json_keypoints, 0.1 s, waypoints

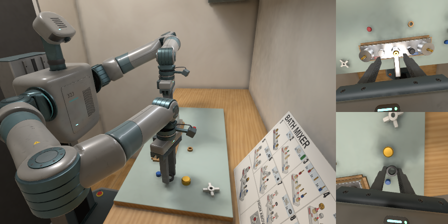R 552 -162 48, 0 0 -100, -26 -97 0, 36. L 486 128 155, 0 0 -100, 7 -100 0, 73. Base. Camera 713 -698 556, -25 87 -42, 97 25 -5
{"right": {"points": [552.2, -162.0, 167.6, 559.4, -134.6, 47.6, 544.8, -189.0, 47.6]}, "left": {"points": [485.9, 127.8, 274.6, 489.1, 81.1, 154.7, 482.2, 174.3, 154.6]}, "base": [0.0, 0.0, 0.000]}

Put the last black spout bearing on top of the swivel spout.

{"right": {"points": [542.7, -122.9, 227.6, 549.0, -97.7, 107.5, 535.4, -148.4, 107.7]}, "left": {"points": [463.9, 214.9, 284.6, 470.4, 168.7, 164.6, 456.3, 261.1, 164.7]}, "base": [-0.4, 0.0, 0.000]}
